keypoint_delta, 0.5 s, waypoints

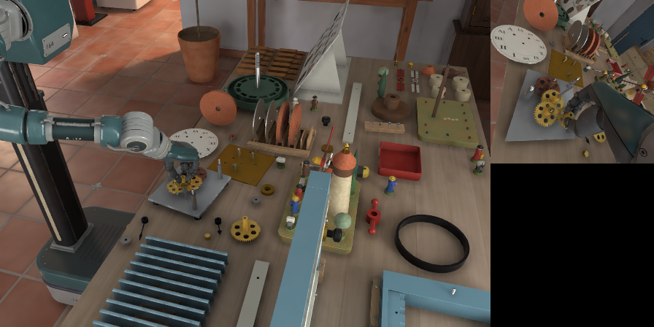R -177 717 859, 0 100 0, 76 0 65, 6, tips 15 35 124, 24 55 125, 6 56 125, -10 40 60, -21 39 54. Base. Camera 1622, -1 62 79, 100 2 0

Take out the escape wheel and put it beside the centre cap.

R510441462505501503497501496t500509498i499496499m500495498r500501497l500502498 B500500500
